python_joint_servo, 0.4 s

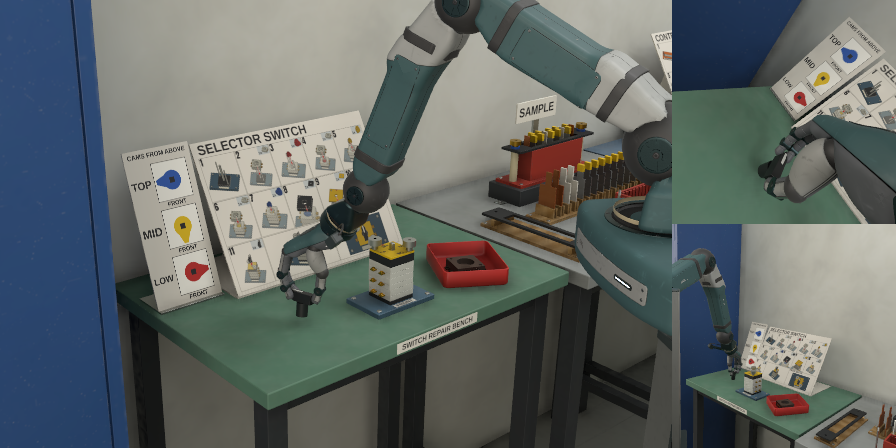R joints 42 54 105 -16 0, 498 -370 56, 0 0 -100, 74 -67 0, 33, tips 15 22 124, 24 71 126, 6 70 125. Torso joints 777. Base. Camera 698 1120 757, -16 -92 -36, -99 17 0
arm.servo_j([0.727, 0.940, 1.830, -0.272, 0.009])
arm.gripper.move(0.033)
arm.move_thumb(0.015, 0.022, 0.124)
arm.move_index(0.024, 0.071, 0.126)
arm.move_middle(0.006, 0.070, 0.125)
torso.move(0.777)
base.move(0.000, 0.000, 0.000)

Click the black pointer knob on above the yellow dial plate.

arm.servo_j([0.727, 0.931, 1.831, -0.263, -0.002])
arm.gripper.move(0.018)
arm.move_thumb(0.016, 0.034, 0.122)
arm.move_index(0.023, 0.065, 0.124)
arm.move_middle(0.006, 0.065, 0.124)
